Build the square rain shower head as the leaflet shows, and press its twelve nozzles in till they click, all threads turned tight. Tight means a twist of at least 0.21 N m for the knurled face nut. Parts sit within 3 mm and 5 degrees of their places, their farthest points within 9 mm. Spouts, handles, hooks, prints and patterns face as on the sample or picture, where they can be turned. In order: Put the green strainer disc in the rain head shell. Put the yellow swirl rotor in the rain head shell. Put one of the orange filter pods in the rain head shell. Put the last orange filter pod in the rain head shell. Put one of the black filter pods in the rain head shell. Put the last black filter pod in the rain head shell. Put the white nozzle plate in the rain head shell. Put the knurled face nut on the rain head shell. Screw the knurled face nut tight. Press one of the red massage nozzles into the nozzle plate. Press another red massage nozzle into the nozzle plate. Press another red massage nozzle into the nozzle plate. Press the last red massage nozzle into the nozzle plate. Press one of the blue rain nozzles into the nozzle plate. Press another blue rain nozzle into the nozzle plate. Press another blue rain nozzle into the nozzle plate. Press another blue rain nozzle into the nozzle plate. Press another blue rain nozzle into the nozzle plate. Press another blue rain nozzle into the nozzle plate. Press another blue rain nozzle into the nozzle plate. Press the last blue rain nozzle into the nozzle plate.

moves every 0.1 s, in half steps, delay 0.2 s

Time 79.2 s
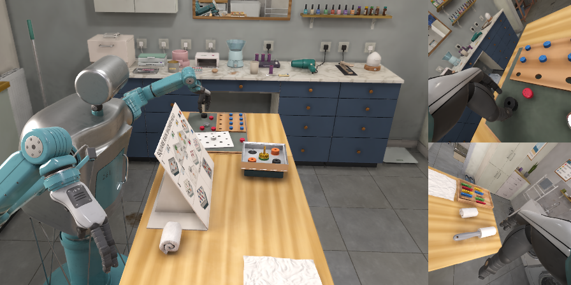C526 R440631393500600500570500428096t515488623i521606624m504606625e370632417 L490678707500600500442500419025t515482624i515425626m506457574e407656681

L500526500
L500522500
L500516500t500497500i500504500
L500508500t500495500i500507500
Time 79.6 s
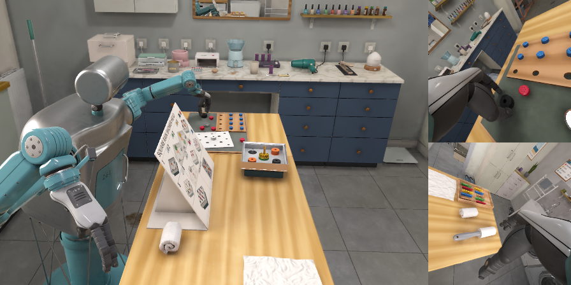C526 R440631393500600500570500428096t515488623i521606624m504606625e370632417 L490683706500600500442500419025t515482624i515425626m506457574e406656681

Lt500495500
Lt500495500i500507500
Lt500496500i500507500
Lt500496500i500507500
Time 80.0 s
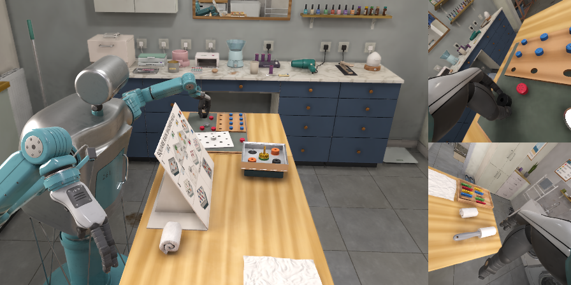C526 R440631393500600500570500428096t515488623i521606624m504606625e370632417 L490685706500600500442500419019t515478624i515430626m506457574e405657681

Lt501496499i501506498
L500494500t501490497i502510496m500500497
L500488500t501484496i502514495
L500474500m500500497e510498501
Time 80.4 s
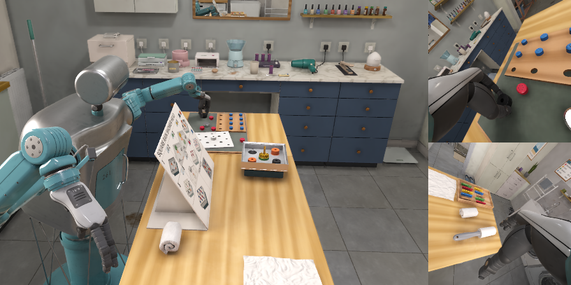C526 R440631393500600500570500428096t515488623i521606624m504606625e370632417 L490685706500600500442500419016t515477625i515434626m506457574e405657681

L501458497501502502500m500500497e513496502
L506444487500512500500m500500497e520494503
L512436472500524500500m500500497
L522440450500534500500
